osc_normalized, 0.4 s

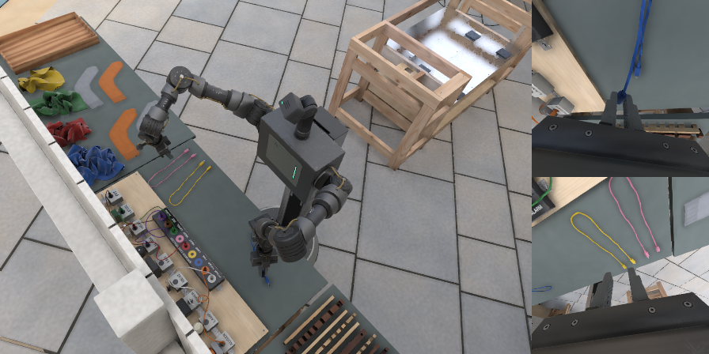R 464 -429 243, -33 6 -94, -17 -98 0, 27. L 441 275 117, 22 32 -92, -89 45 -5, 12. Base. Camera 923 641 1745, -41 -38 -83, -77 63 9

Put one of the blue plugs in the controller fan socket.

[0.000, 0.000, 0.000, 0.000, 0.000, 0.000, 0.50, -0.042, -0.054, 0.731, -0.654, 0.211, 0.096, 0.99, 0.000, 0.000, 0.000]
